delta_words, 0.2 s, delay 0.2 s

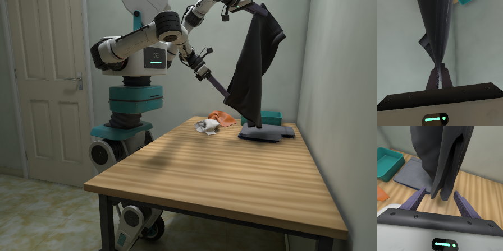R 176 110 1178, 71 70 -7, -9 0 -100, 92. L 327 -247 1195, 84 21 50, -52 9 85, 8. Base. Camera 1120, 0 22 98, 100 -2 0

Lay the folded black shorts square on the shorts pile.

R right 26 down 22 near 4 tipaway 0 L up 1 close 3 B500500500
